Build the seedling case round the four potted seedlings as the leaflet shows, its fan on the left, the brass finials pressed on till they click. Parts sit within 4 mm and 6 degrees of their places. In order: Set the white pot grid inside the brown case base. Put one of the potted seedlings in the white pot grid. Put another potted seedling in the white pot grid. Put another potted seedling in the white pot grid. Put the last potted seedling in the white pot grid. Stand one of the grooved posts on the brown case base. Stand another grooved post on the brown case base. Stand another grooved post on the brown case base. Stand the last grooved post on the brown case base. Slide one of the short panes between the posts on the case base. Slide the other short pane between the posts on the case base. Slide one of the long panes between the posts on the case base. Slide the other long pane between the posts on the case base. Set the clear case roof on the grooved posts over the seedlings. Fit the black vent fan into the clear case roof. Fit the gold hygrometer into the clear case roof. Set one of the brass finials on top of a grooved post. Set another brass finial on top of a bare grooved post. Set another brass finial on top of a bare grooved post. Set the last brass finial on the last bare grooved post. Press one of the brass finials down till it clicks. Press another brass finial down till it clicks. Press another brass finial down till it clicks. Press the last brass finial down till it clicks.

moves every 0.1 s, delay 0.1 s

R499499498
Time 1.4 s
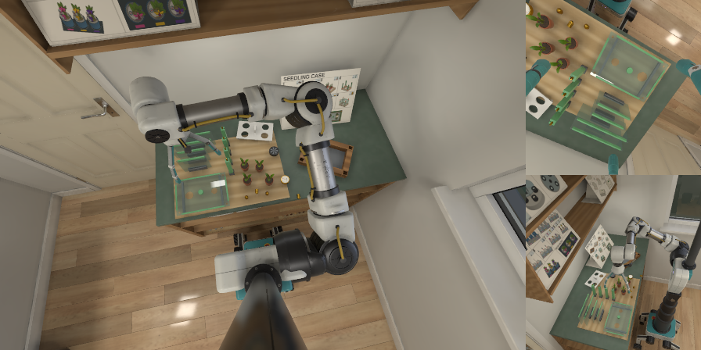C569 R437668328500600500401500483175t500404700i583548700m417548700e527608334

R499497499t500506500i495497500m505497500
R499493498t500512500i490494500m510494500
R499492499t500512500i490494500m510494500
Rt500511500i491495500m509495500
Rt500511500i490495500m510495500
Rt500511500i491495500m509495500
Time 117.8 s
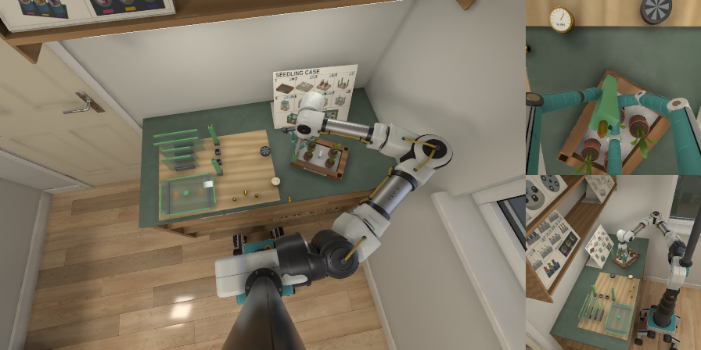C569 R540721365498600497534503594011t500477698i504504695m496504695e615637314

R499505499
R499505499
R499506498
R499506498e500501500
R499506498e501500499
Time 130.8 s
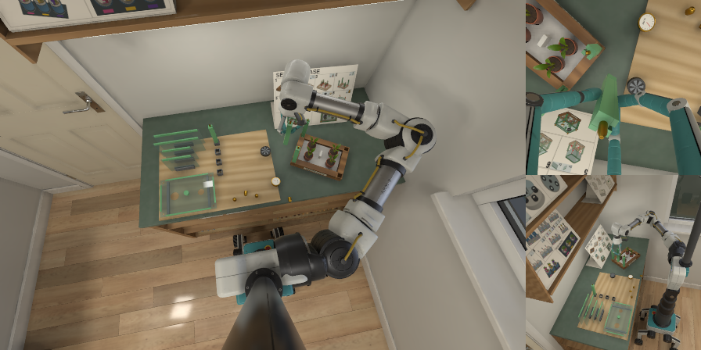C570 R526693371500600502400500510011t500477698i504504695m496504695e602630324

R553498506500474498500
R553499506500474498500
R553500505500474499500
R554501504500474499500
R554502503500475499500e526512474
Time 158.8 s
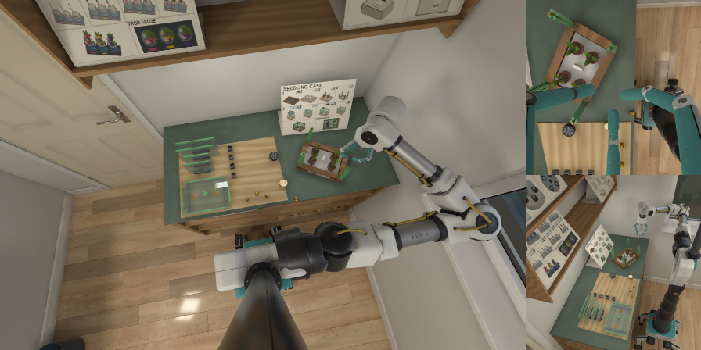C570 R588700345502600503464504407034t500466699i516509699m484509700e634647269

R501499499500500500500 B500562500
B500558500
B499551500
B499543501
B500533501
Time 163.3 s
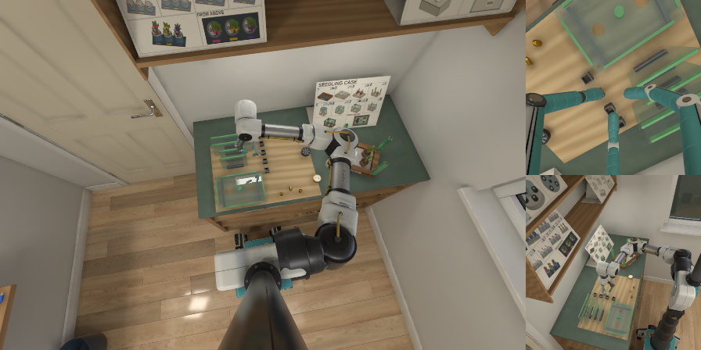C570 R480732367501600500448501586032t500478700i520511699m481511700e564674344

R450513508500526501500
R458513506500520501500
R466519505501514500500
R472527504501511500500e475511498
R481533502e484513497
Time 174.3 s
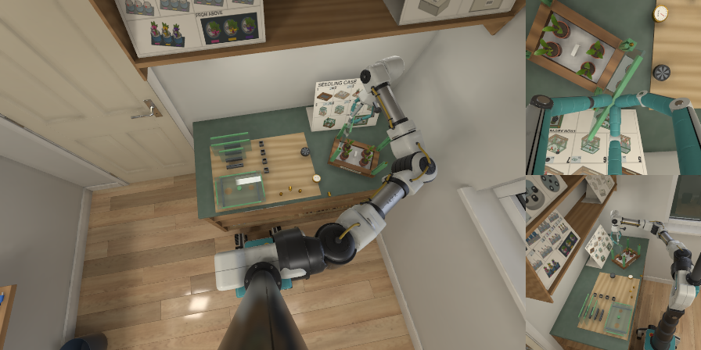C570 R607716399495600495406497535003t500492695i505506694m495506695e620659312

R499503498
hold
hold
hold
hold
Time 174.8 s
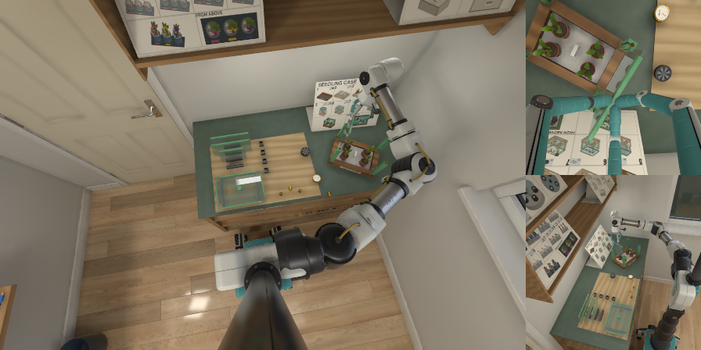C570 R607717399495600495406497535003t500492695i505505694m495506695e620659312

hold
hold
R497509496502500498500
R495520494503500497500
R494532492504500497500
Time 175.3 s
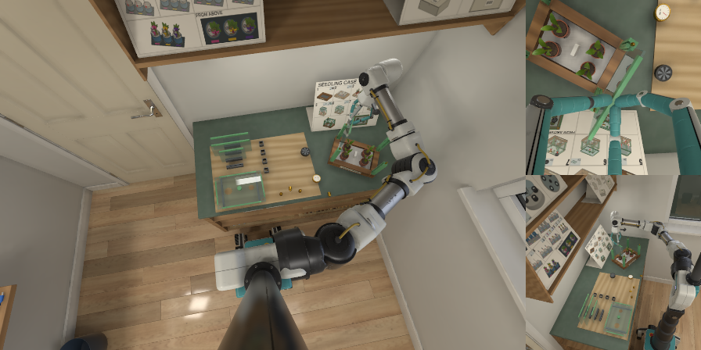C570 R607720399496600496406498535003t500492695i505505694m495506695e621660310

R495538492504500497500
R496542494
R497544496502500499500
R498544498
R499542498e499510499
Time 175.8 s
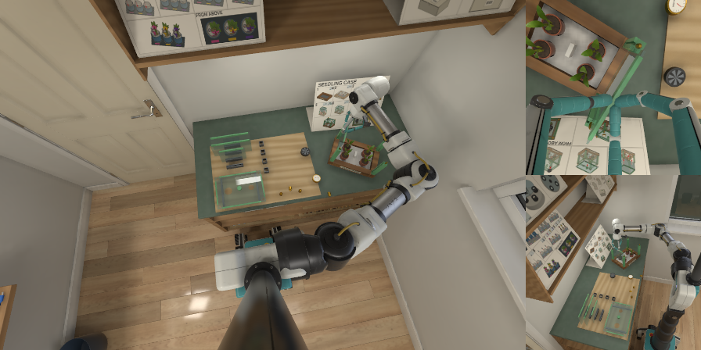C569 R606735397499600500406499535003t500492695i505505694m495506695e623664307

R499535498
R499526498
R498515498
hold
hold
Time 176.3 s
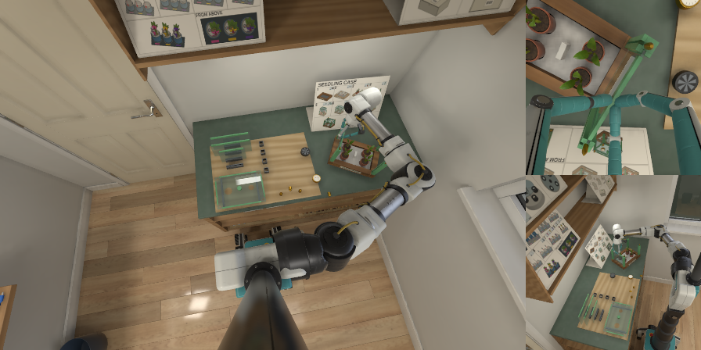C570 R606748397499600500406499535003t500492695i505505694m495506695e623667306

R499499499
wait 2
Rt500508497i495494498m505494498
Rt500501500i500500501m500500501
Rt500499500i501500500m499500500
Rt500499500i501501500m499501500
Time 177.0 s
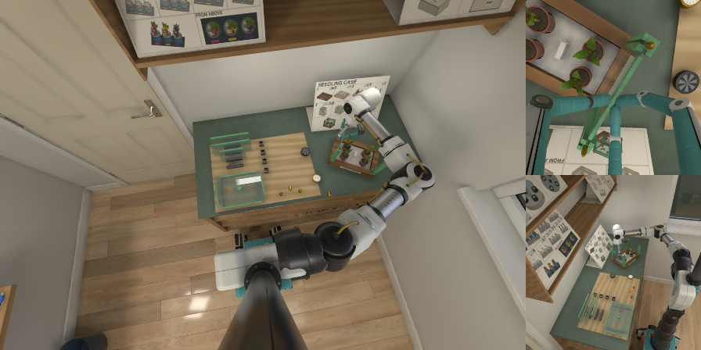C570 R606748397499600500406499535006t500490696i506507695m494507696e623668306

Rt500498499i502501499m498501499
Rt500498500i503501500m497501500
Rt500498500
Rt500496502i504501502m495502502
Rt500491502i509504503m490504503
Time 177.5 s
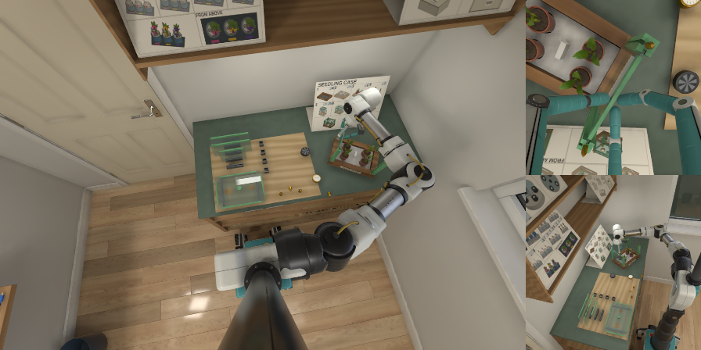C569 R606748397499600500406499535013t500487696i510508695m491508696e623668306

Rt500490502i510504503m489504503
Rt500492502i509503502m492503502
Ri505502502m495502502
Rt500498501i503501501
hold
hold
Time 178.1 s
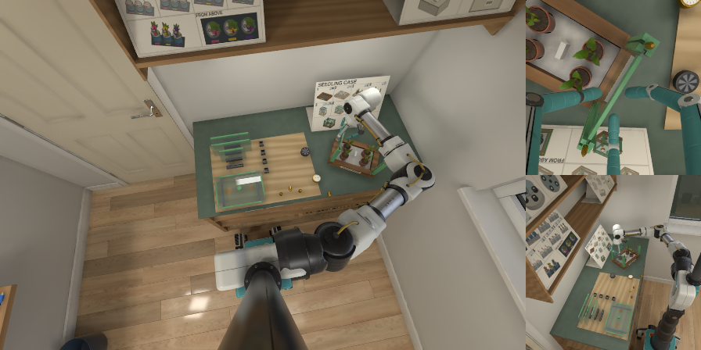C569 R606748397499600500406499535037t500475699i522512699m478513700e623668306

R499487498t500501500i499499500m502498499
R498474498t500507498i490494497m511493497
R495459498t500501500i499499500m502499500
R490453498t500506499i493496498m507496498
R482461497500502500500t500498502i504502502m496503502
R474474496500503500500m497502501
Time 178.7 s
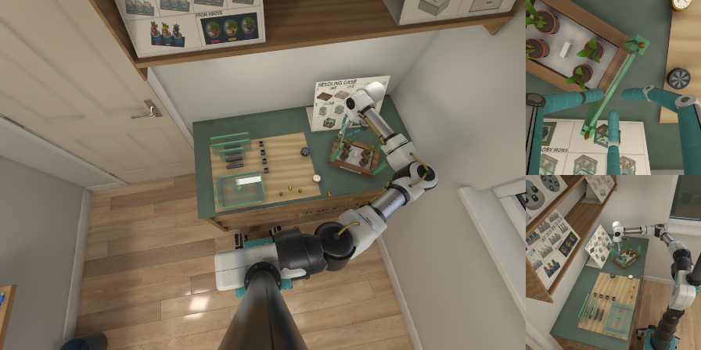C569 R605738397499600500406499535027t500479699i517510698m484509699e623665306

R464488495500504500500t500497501
R455495494500506500500m498501500
R444499493500509500500e491503512
R435501492499512500500e488504515
R430501491499514500500
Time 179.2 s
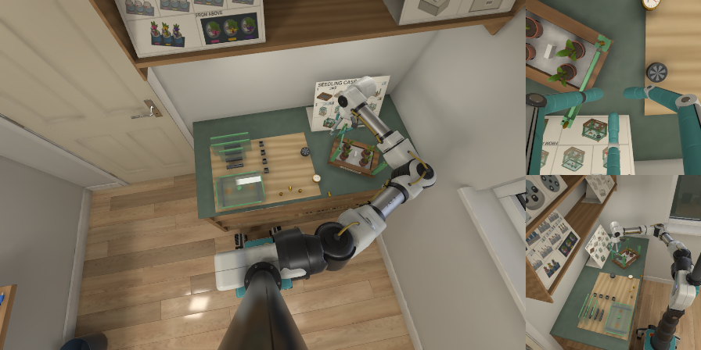C569 R591732396499600500409499541032t500478700i519511700m481511699e622665308

R427502491499515500500
R427501491500515500500
R426502490500516500500
R426502490500516500500
R426502490500516500500e471509526
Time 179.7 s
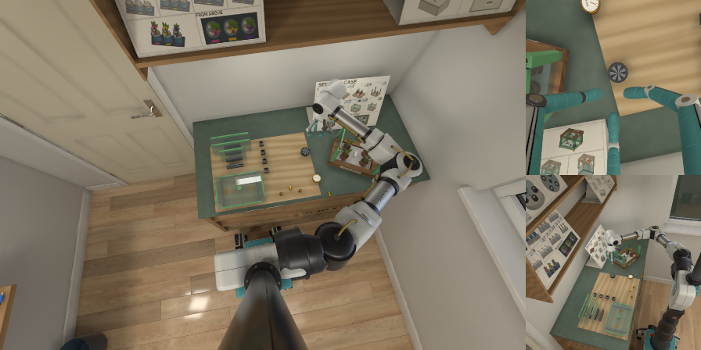C570 R560734392500600500420500561032t500478700i519511700m481511699e612669319

R426501491500516500500e469508526
R426501491500516500500e465509527
R426501491500516500500e462509527
R426502490500516501500
R426502491500515501500
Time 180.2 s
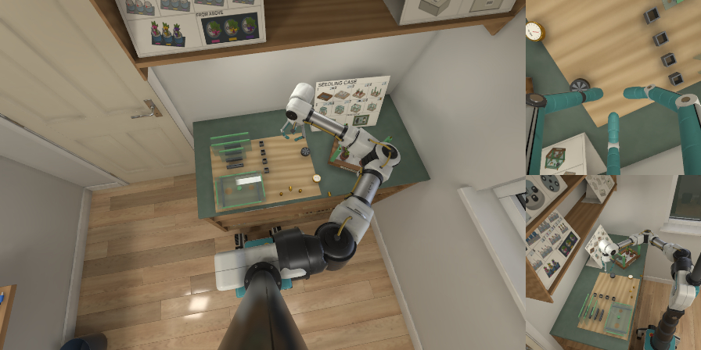C570 R534735389500600500434500575032t500478700i519511700m481511699e601672328

R427502490500515500500
R427502490500516500500
R427501491500516500500
R426501491500516500500e447506519
R426501491500516500500e443504518
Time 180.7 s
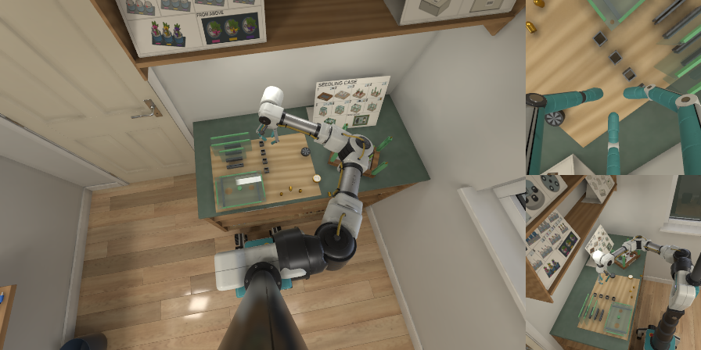C570 R505736386500600500452500588032t500478700i519511700m481511699e582676338

R426501490500515500500e442503515
R427502490501515500500e441504512
R429502491501514500500e441502509
R433502491501513500500
R444501493501510501500
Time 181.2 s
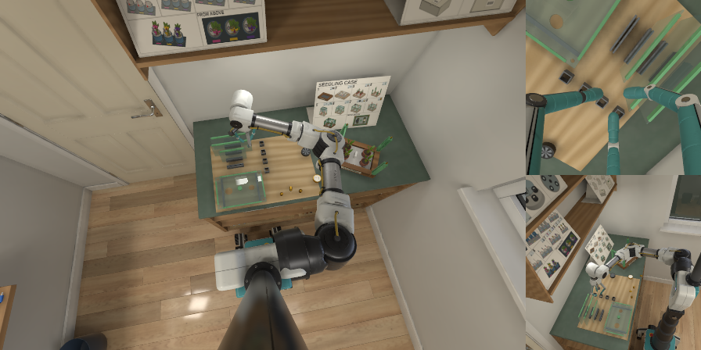C570 R476737383500600499472501596032t500478700i519511700m481511699e558677344

R456503494500507501500
R466511497
R473521499500503500500
R483529501
R492530502501501500500
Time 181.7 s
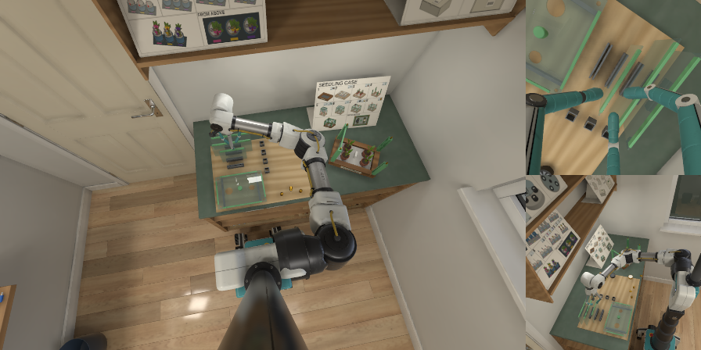C570 R459740381500600499482501598032t500478700i519511700m481511699e542678345

R498522502
hold
hold
hold
hold
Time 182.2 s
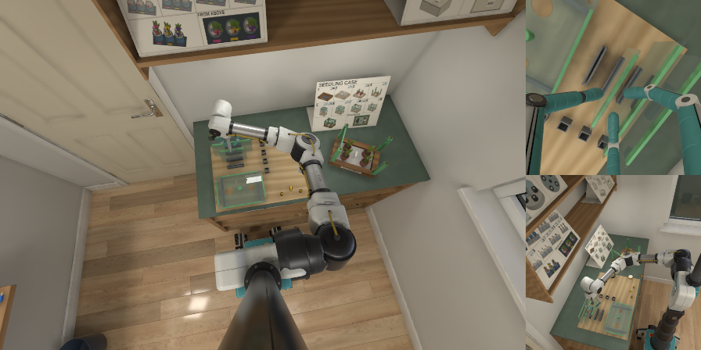C570 R457749382500600500483500598032t500478700i519511700m481511699e540682343

hold
hold
hold
R500499499
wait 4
R498507499
R498515499
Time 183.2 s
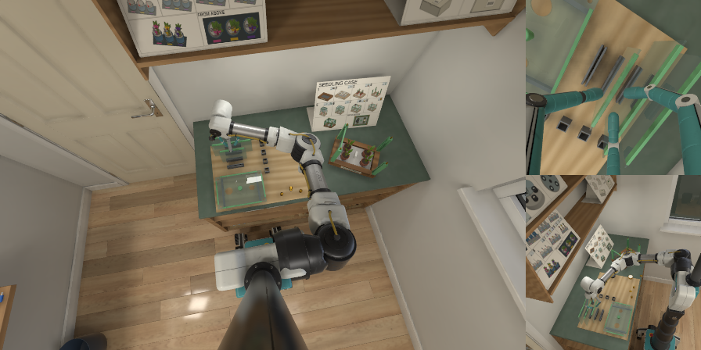C570 R457749382500600500482500598032t500478700i519511700m481511699e540682343

R498519499
R499518499
R499512498
hold
hold
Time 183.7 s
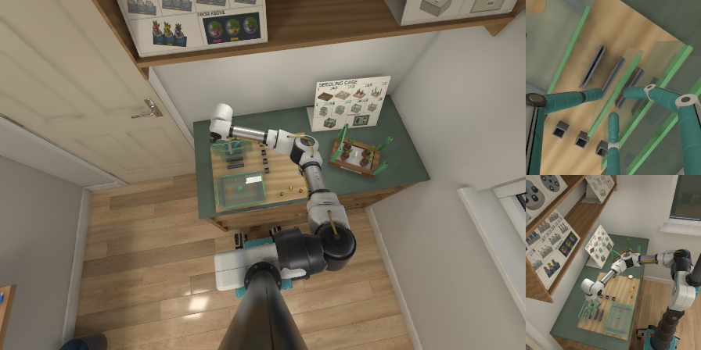C570 R457755382500600500482500598032t500478700i519511700m481511699e540685342

R499500499
hold
hold
Rt500513498i485492495m514491495
Rt500517495m515491495
Rt500517494i485492494m515491494
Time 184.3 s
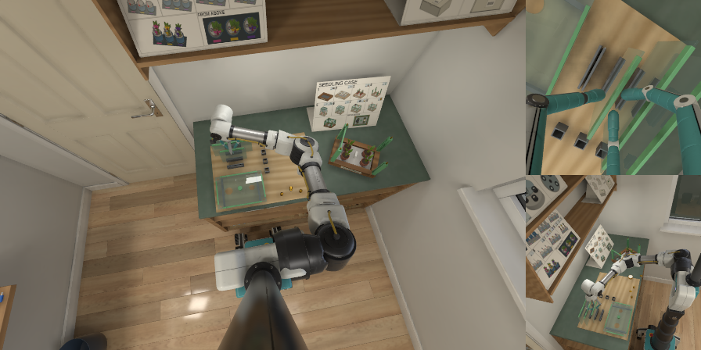C570 R457756382500600500482500598015t500485699i512507697m488507697e540686342

Rt500517493i486492493m514492493
Rt500517493i487490493m513490493
Ri490490495m511490495
Rt500516493m510490495
Ri491489495m509490495
hold
Ri492489495m508489495
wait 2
R499490499
R499481499
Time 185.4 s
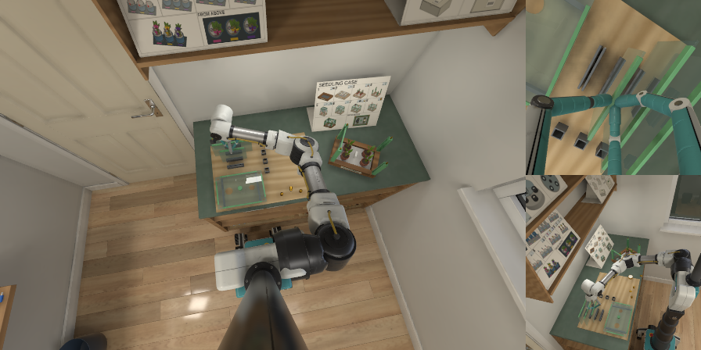C570 R457756382500600500482500598003t500492696i505506695m495506695e540686342

R499469498e501485505
R500460496e503481506
R508453494500501500500e511479507
R520450492500503500500e522479507
R539456492500507500500
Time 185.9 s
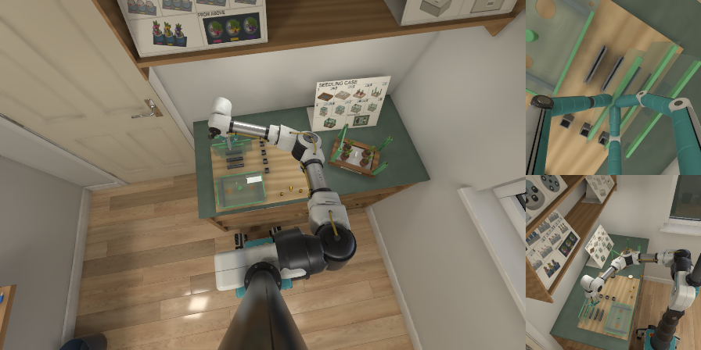C570 R458743382500600500483500599003t500492696i505506695m495505695e541680344

R555464494500510500500e554482503
R566473495500514499500e564481499
R571477496500518499500e566482495
R572479496500521499500e565487490
R572481496500523500500e566483486
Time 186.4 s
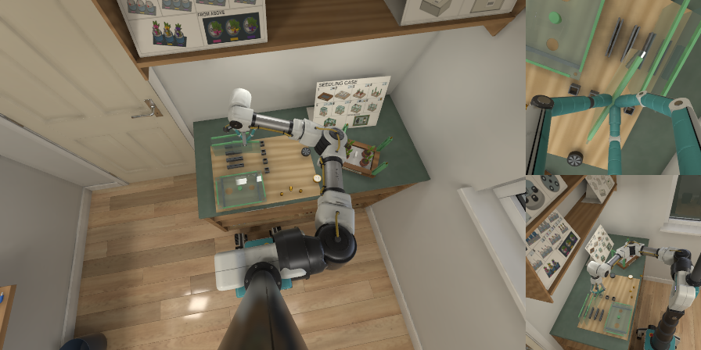C570 R481730380500600501500499600003t500492696i505506695m495505695e562673345

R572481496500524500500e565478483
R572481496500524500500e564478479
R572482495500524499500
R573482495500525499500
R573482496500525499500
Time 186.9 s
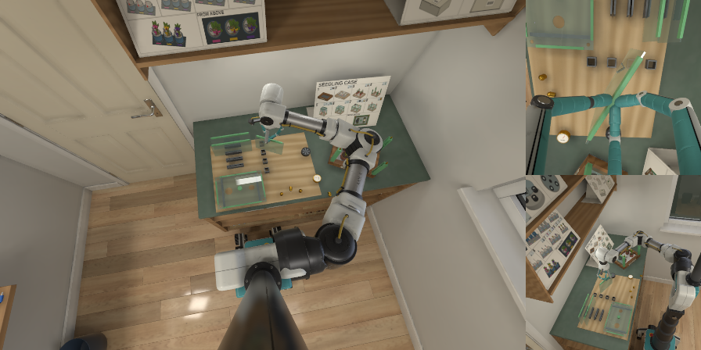C570 R510723379500600502533498594003t500492696i505506695m495505695e588666338

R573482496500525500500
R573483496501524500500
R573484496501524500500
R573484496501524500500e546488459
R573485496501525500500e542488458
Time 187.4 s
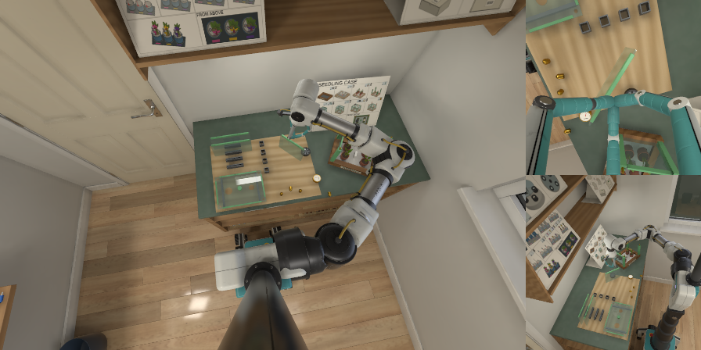C569 R542716379500600503565498576000t500496694i505503694m495503694e612661321

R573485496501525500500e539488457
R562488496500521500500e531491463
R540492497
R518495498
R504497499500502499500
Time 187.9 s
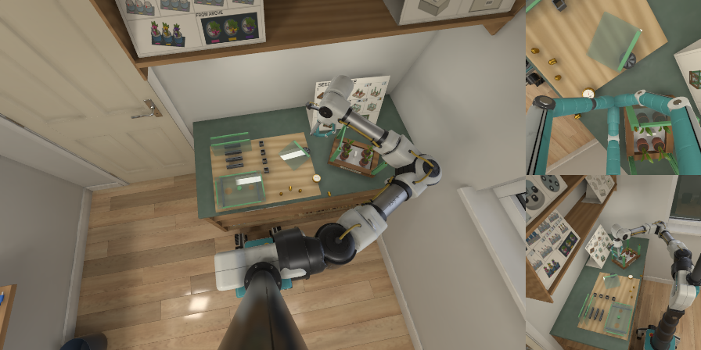C569 R563712378500600503582498557000t500496694i505503694m495503694e622658310

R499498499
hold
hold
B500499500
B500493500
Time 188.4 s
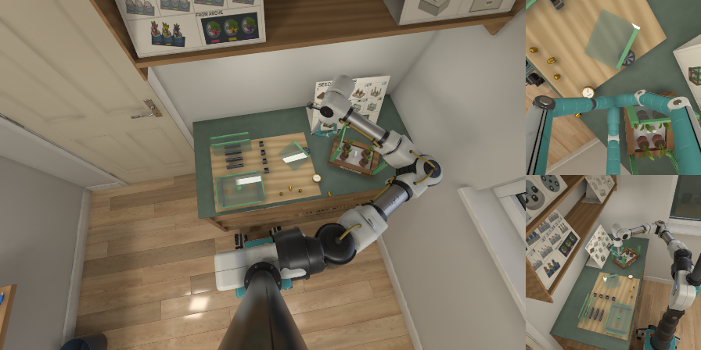C569 R564712378501600503582497557000t500496694i505503694m495503694e623658309

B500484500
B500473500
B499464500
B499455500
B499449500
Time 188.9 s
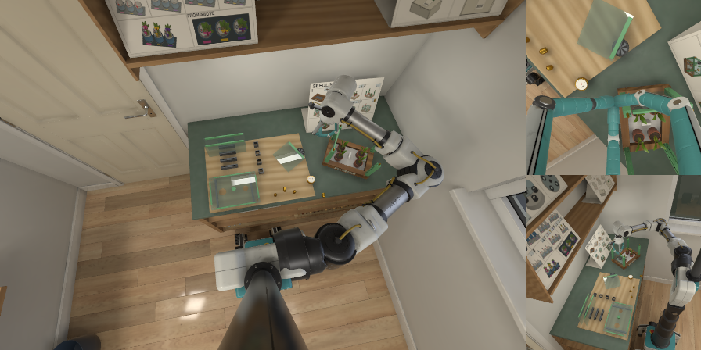C569 R567712379502600503582497557000t500496694i505503694m495503694e628658309

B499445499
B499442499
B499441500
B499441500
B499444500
